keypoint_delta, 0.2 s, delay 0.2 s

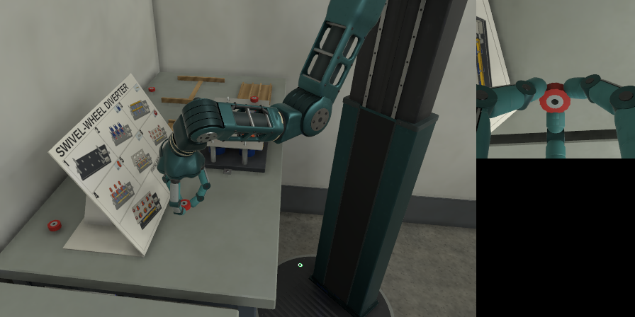R -117 537 638, -1 100 -1, 75 0 -66, 21, tips 0 -19 151, 15 9 151, -18 10 152. Base. Camera 632, 0 55 84, 100 -1 0

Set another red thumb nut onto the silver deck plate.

R513489597515501495490501511t500513494i482490490m519489489 B500500500
